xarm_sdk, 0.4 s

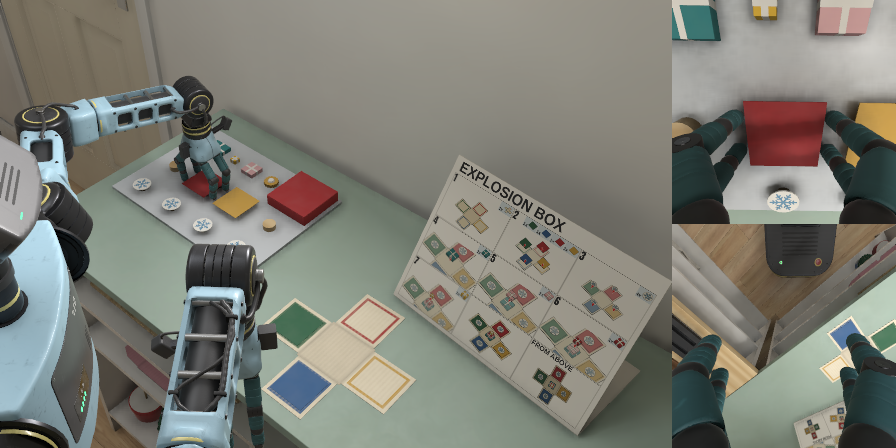R 333 -101 294, 0 0 -100, 0 100 0, 112, tips 19 -66 131, 19 66 131, -19 66 131, -19 -66 131. L 282 660 25, 0 1 -100, 65 -76 -1, 75, tips 19 45 131, 19 -45 131, -19 -46 131, -19 45 131. Base. Camera 366 -683 1121, 11 72 -68, 99 -15 0
right.set_servo_cartesian([333.0, -101.5, 294.3, -179.9, -0.1, 180.0])
right.set_gripper_position(850)
right.move_thumb(18.6, -65.8, 131.2)
right.move_index(18.6, 65.7, 131.2)
right.move_middle(-18.6, 65.7, 131.2)
right.move_ring(-18.6, -65.7, 131.2)
left.set_servo_cartesian([282.3, 660.4, 25.0, -179.7, -0.2, 40.3])
left.set_gripper_position(567)
left.move_thumb(18.6, 45.3, 130.9)
left.move_index(18.6, -45.4, 131.2)
left.move_middle(-18.6, -45.7, 131.2)
left.move_ring(-18.6, 45.2, 130.9)
base.move(0.0, 0.0, 0.0)

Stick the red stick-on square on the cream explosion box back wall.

right.set_servo_cartesian([332.9, -101.4, 294.3, -180.0, -0.2, 180.0])
left.set_servo_cartesian([282.2, 659.3, 26.0, -179.7, -0.2, 40.3])
left.set_gripper_position(415)
left.move_thumb(18.6, 41.4, 131.0)
left.move_index(18.6, -40.3, 131.2)
left.move_middle(-18.6, -41.6, 131.2)
left.move_ring(-18.6, 39.9, 130.9)
